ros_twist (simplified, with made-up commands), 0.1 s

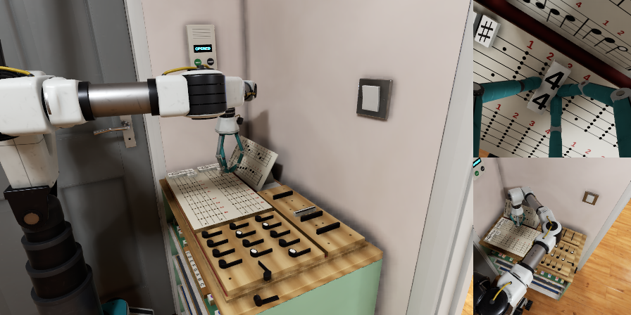R 586 78 854, -3 3 -100, 5 -100 -3, 17, tips 0 -21 199, 6 10 196, -6 10 196. Base. Camera 280 -841 1249, 33 88 -34, 93 -37 -5

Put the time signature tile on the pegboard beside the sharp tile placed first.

twist: {linear: {x: -0.045, y: 0.190, z: -0.017}, angular: {x: 0.00, y: 0.00, z: 0.00}}
gripper: {position: 0.002}
thumb: {thumb_x: 0.000, thumb_y: 0.000, thumb_z: 0.000}
index: {index_x: 0.000, index_y: 0.000, index_z: 0.000}
middle: {middle_x: 0.000, middle_y: 0.000, middle_z: 0.000}
cmd_vel: {linear: {x: 0.000, y: 0.000}, angular: {z: 0.00}}
